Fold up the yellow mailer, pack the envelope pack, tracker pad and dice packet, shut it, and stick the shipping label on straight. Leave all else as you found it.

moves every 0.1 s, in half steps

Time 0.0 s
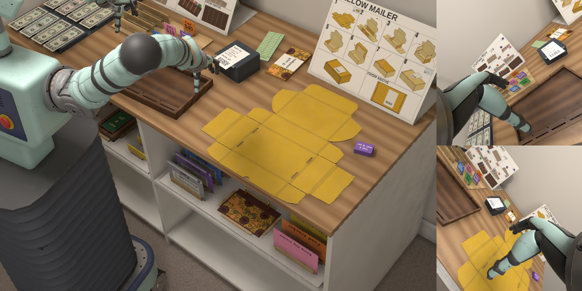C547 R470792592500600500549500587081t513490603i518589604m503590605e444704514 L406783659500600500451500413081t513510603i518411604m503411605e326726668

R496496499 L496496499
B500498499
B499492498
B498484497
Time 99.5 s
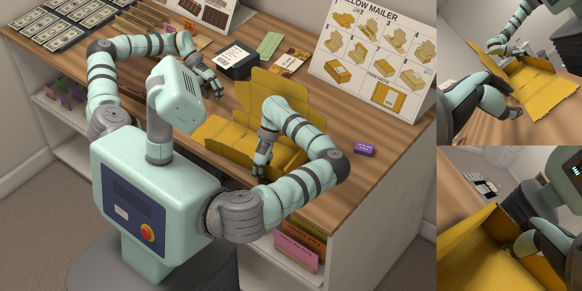C547 R509853554504600505442506419000t513537602i516546604m504547603e551800509 L470837625517592465426535557035t513484605i517437605m504437605e392780615

R493494489500508500500t503520490
R492494487500508500500
R492496487500510500500
R492500487500510500500
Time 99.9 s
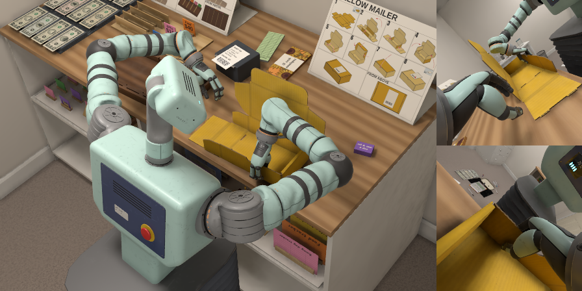C547 R507853552504600504436506423000t513536602i517546604m504547604e552800508 L470837625517592465426535557035t513484605i517437605m504437605e392780615

R494500487500508500500
R496498492
hold
hold
Rt503521489i500484492m500493497
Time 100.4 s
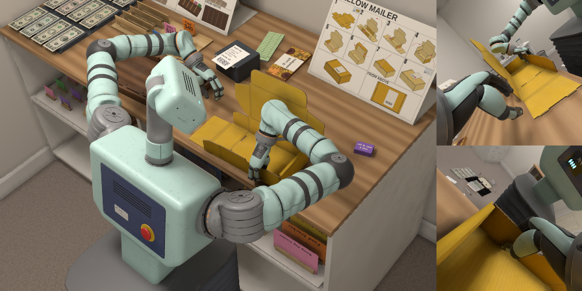C547 R506853551504600504434506425000t513536602i517546604m504547604e553801507 L470837625517592465426535557035t513484605i517437605m504437605e392780615

hold
hold
hold
R503496499
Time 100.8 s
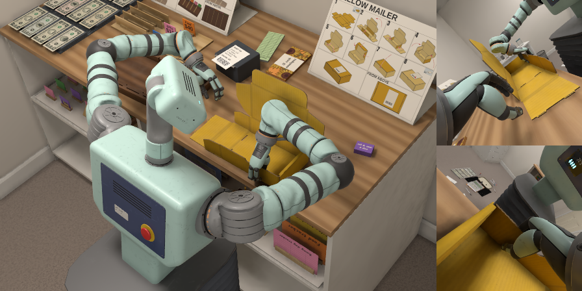C547 R506853551504600504434506425000t512536602i514546604m504547604e553801507 L470837625517592465426535557035t513484605i517437605m504437605e392780615

hold
R501498496
hold
R499498497 L517508505497504503500
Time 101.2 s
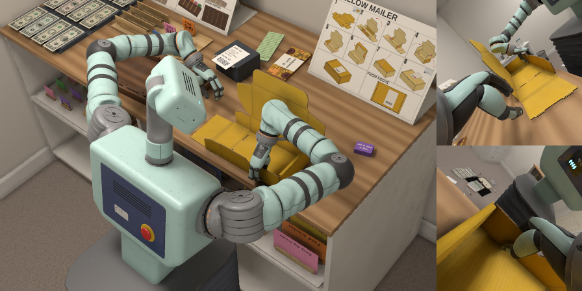C547 R507853551504600504434506425000t512536602i514546604m504547604e553801506 L470837625516592465426535557035t513484605i517437605m504437605e392780615

R499502497 L550532520494512506500
R501506496500498500500 L571546521493514508500
R501508496 L572544506494512506500
R499510496500498500500 L559530487497506503500
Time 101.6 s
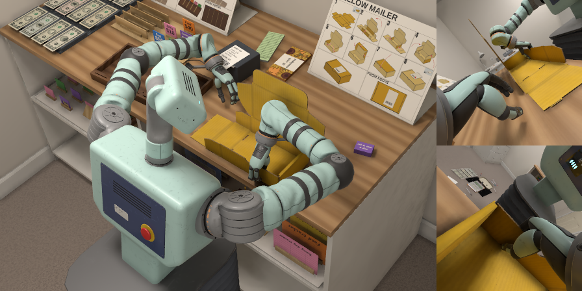C547 R506854551504600504435506424000t512536602i514546604m504547603e553801507 L484847628508590458430535562035t513484605i517437605m504437605e415791616

R499512496500498500500 L543518470499502502500
R499514496500498500500 L536510461
L534508458
L519506460503498499500
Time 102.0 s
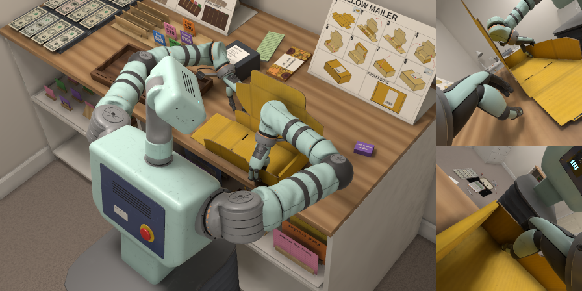C547 R506854551504600504436506424000t512536602i514545603m504546603e553801507 L492850620507591458430535563035t513484605i517437605m504437605e420793615

L493500462506496495500
L472496464509496492500
L462496463511496491500e431476507
L465496459511492491500
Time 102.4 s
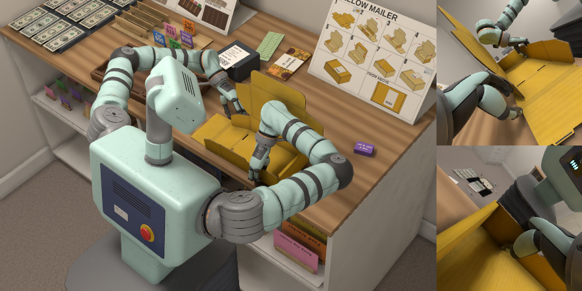C547 R506854551504600504436506424000t512536602i514545603m504546603e553801507 L487850613514593466429534562035t513484605i517437605m504437605e407789616

L473498452513490494500i501500500
L485500447517490493500
L499498445522490490500
L513496447525494489500
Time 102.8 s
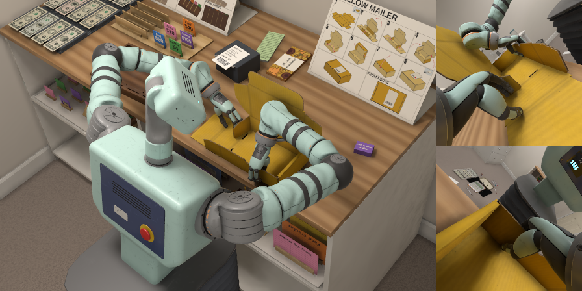C547 R506854551504600504436506424000t512536602i514545603m504546603e553801507 L485851602522596481426529561034t513484605i518437605m504437605e396785616

L524494451525498489500
L536492459524502491500
L545494470523504495500
L550494482523506499500m499500500
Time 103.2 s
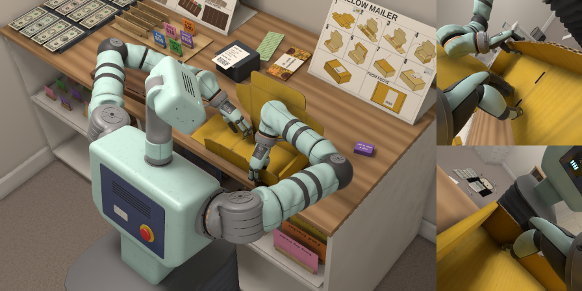C547 R506854551504600504436506424000t512536602i514545603m504546603e553801507 L493850595527596498429521567034t513484605i518437605m504437605e400780616

L552494494525508502500
L542494501518506502500
L519496500m500499500
hold
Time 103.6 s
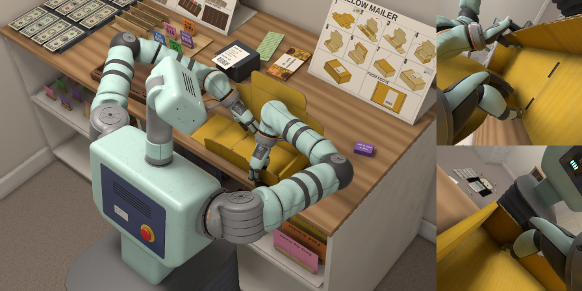C547 R506854551504600504436506424000t512536602i514545603m504546603e553801507 L500850595526596507431513571034t513484605i518437605m503437605e410776616

L499496497502500501500
hold
hold
L487494496492500504500
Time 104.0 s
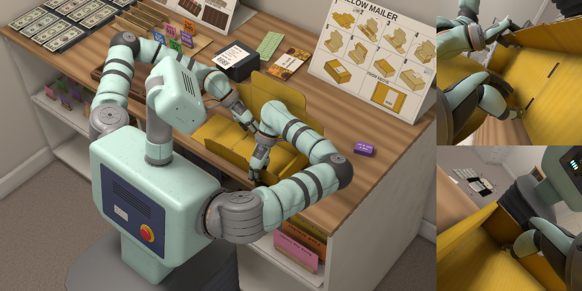C547 R506854551504600504436506424000t512536602i514545603m504546603e553801507 L500849595526596507431513571035t513484605i518437605m503437605e411775616

L463486490482502509500
L445480487475502513500
L440478485472504514500
L438468489474508509500
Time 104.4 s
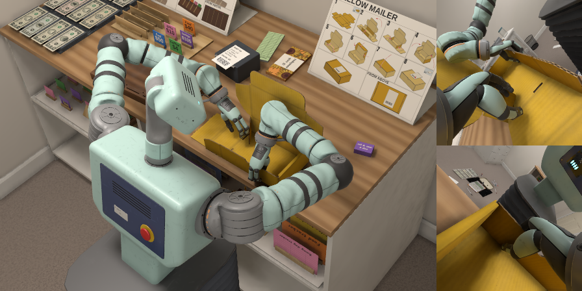C547 R506854551504600504436506424000t512536602i514545603m504546603e553801507 L488845592517598489431520570035t513484605i518437605m503437605e402776616

L437452493479514502500
L437440495485520495500
L435438494487522494500
L433454479489520494500
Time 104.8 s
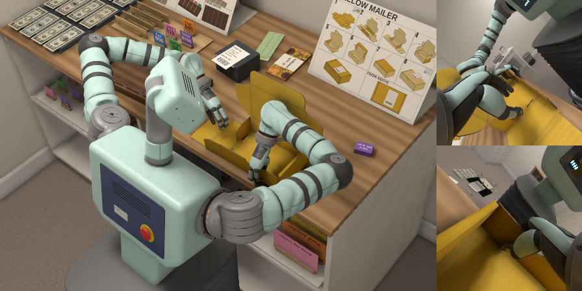C547 R506854551504600504436506424000t512536602i514545603m504546603e553801507 L473833590519595476443530576035t513484605i518437605m503437605e388774613

L434478456493518496500
L434496443494516498500
L434502437494514500500
L449502450496510499500
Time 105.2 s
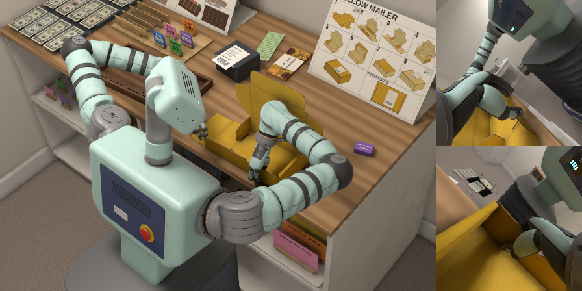C547 R506854551504600504436506424000t512536602i514545603m504546603e553801507 L459833578518594471452534581035t513484605i518437605m503437605e377772609

L476500476
hold
hold
hold
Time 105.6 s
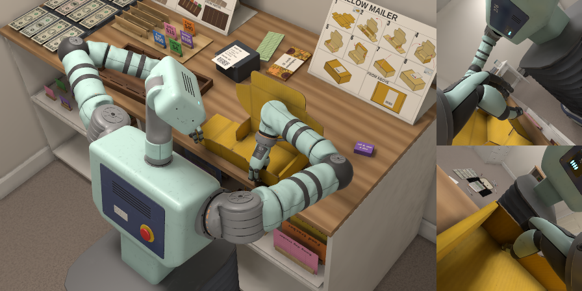C547 R506854551504600504436506424000t512536602i514545603m504546603e553801507 L457833576518594470453535581035t513484605i518437605m503437605e374771608

hold
L504518501501500503500
L509540505
L510548507503500503500e527516515
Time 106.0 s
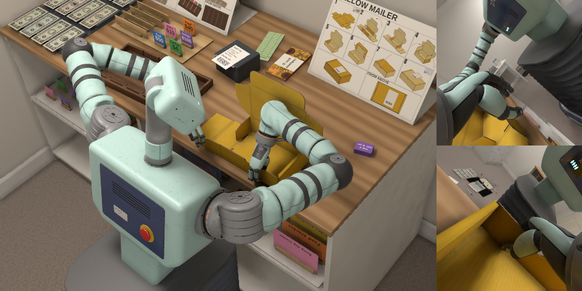C547 R506854551504600504436506424000t512536602i514545603m504546603e553801507 L458838577517594470452534581035t513484605i518437605m503437605e377774610

L510546507505500504500
L510546507
L510544509503498503500
L513530519505494504500
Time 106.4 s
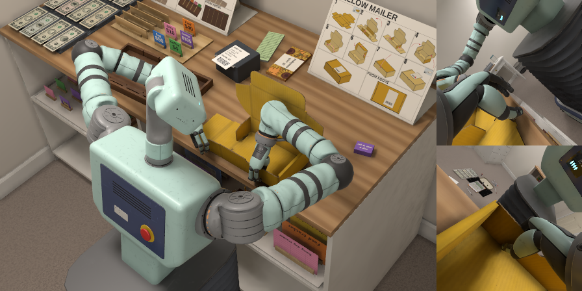C547 R506854551504600504436506424000t512536602i514545603m504546603e553801507 L461849580514595473451530581035t513484605i518437605m503437605e382778612

L518516529505490504500
L522504536506484502500
L526494538508482502500
L535492530507478504500
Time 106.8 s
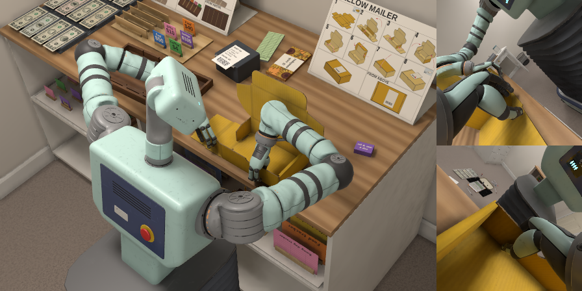C547 R506854551504600504436506424000t512536602i514545603m504546603e553801507 L466850588515597479441526576035t513484605i518437605m504436605e384779613

L545494518507476504500m500501500
L551494504507474504500
L551494491506472506500
L545494477503476511500
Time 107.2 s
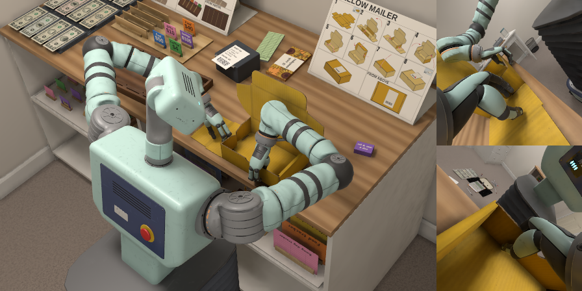C547 R506854551504600504436506424000t512536602i514545603m504546603e553801507 L475850590514598485427520565034t513484605i518437605m504437605e390777614

L540494467499482516500
L534494460496488518500m499499500
L525496453495490517500
L514498450495492517500
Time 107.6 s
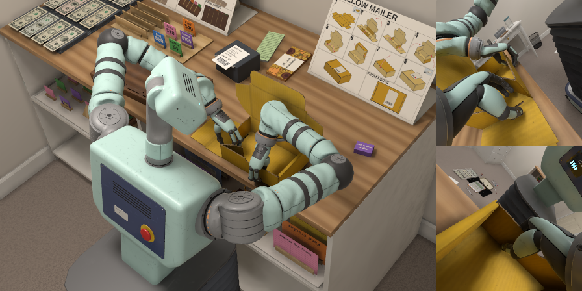C547 R506854551504600504436506424000t512536602i514545603m504546603e553801507 L482850581503599484418512557034t513484605i518438605m503437605e402771615

L507496452495494515500
L501496469497496510500m501500500
L500498487i499499500
hold
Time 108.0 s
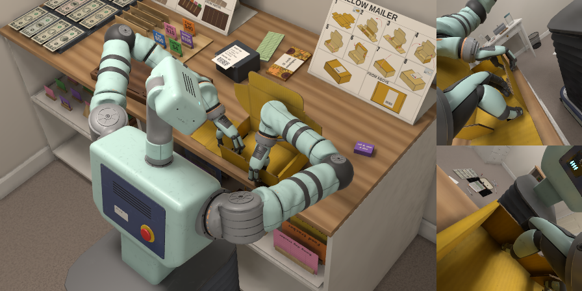C547 R506854551504600504436506424000t512536602i514545603m504546603e553801507 L483849575496598481416507554034t513484605i518438605m504437605e409767615

Li500498501
hold
L501498503501500498500
L504496528506506489500i501498500
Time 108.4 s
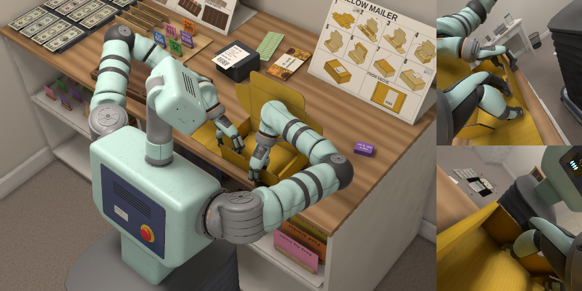C547 R506854551504600504436506424000t512536602i514545603m504546603e553801507 L483849576498598482417508554035t513484605i517436606m504437605e408768615

L505492556510512480500t500499500i501500500m500501500
L497490568508512475500
L484488570504512474500t500497500i500504500m500502500
L454484565493508475500m500501500
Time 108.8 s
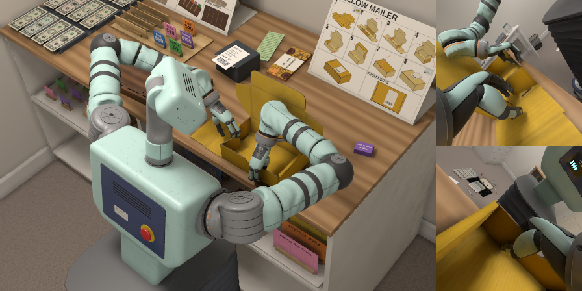C547 R506854551504600504436506424000t512536602i514545603m504546603e553801507 L481847591515598486425521562032t513482605i518438606m504438605e396775615

L429482557483504476500t501489498i499508498m500503499
L427482546479496481500t500496500i500505500m500504500
L437484532476490488500t500497500i500504500m500504500
L455488517476482497500t499500501m500504501
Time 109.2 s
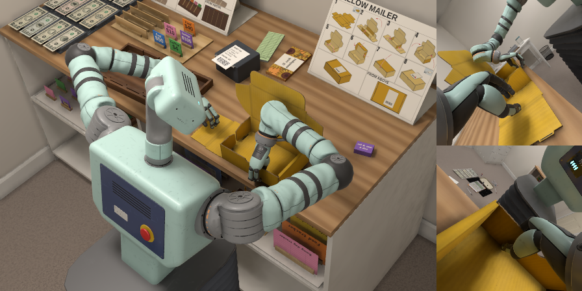C547 R506854551504600504436506424000t512536602i514545603m504546603e553801507 L466843600528592472425540554021t513477604i518444605m504442605e377780611

L472492504476476503500t500498500i500502500m500504500
L480494498477474507500t500496499i500504499m500501500
L483494495476474509500t500499500i500502500m500502500
L486492491478474510500t500498500i500502500
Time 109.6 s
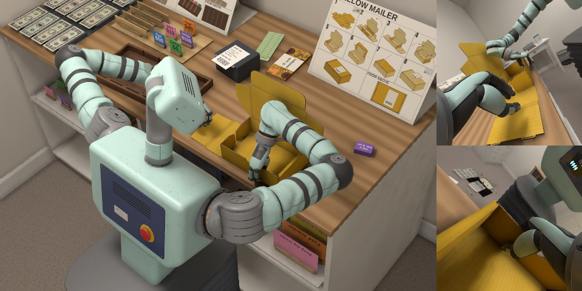C547 R506854551504600504436506424000t512536602i514545603m504546603e553801507 L461842600531587461415543530016t513475604i518447605m504445605e371778607

L486492491480474510500t500494498i500504499m500503499
L486494491478474510500t500499500i500501500m500501500
L488494490479474508500t500496499i500503499m500502499
L488494490481474508500t500502502i500498501m500501501
